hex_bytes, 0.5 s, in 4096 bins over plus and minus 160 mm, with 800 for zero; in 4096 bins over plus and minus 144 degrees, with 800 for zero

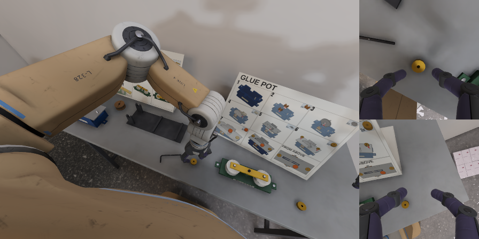R 523 425 65, 25 94 24, 68 0 -73, 39, tips 0 -28 146, 0 28 146. L 61 557 217, -1 100 0, 97 1 25, 42, tips 0 29 146, 0 -29 146. Base. Head 23 53. Camera 1441, 0 80 60, 100 0 0

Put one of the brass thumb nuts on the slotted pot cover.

800800800800800800AF880080080080080080081180692B7FB802802C06800799800800867801800800800800800
